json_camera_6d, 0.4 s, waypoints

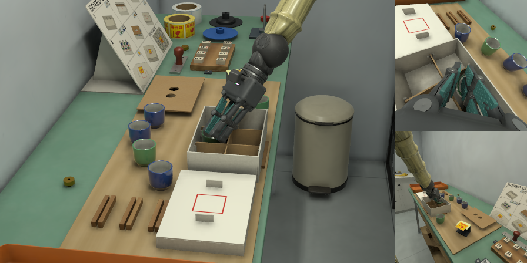R 46 -1 1551, -55 84 -3, -57 -35 74, 13. Base. Camera 1614, -3 -88 -47
{"arm": {"position": [0.046, -0.001, 1.551], "rotation": [-0.609, -0.421, -0.672, -0.572, -0.353, 0.740], "gripper": 0.013}, "base": [0.000, 0.000, 0.000]}

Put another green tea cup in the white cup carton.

{"arm": {"position": [0.032, -0.031, 1.535], "rotation": [-0.628, -0.437, -0.643, -0.526, -0.371, 0.766], "gripper": 0.022}, "base": [0.000, 0.000, 0.000]}
